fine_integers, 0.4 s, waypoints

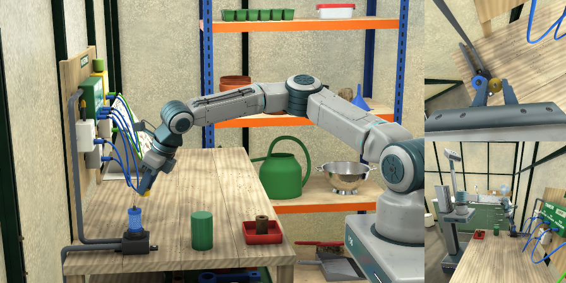R 673 -276 163, 42 -19 -89, -39 -92 2, 27. Base. Camera 578 1207 650, -6 -97 -24, -100 6 -2
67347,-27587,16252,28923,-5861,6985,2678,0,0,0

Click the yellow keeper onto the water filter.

69794,-24006,16140,29149,-5317,7022,0,-2,0,2
